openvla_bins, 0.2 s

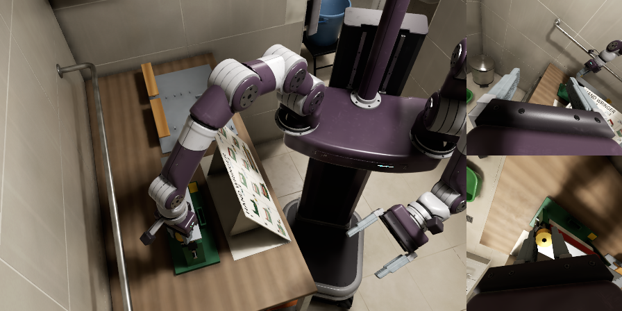R -138 211 1041, 3 59 81, -88 -37 30, 30. L 294 214 863, -83 56 1, -55 -81 21, 94. Base. Camera 1170, -3 -60 -80

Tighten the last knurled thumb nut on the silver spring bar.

129 128 128 127 128 129 111 128 128 128 128 128 128 255 128 128 128
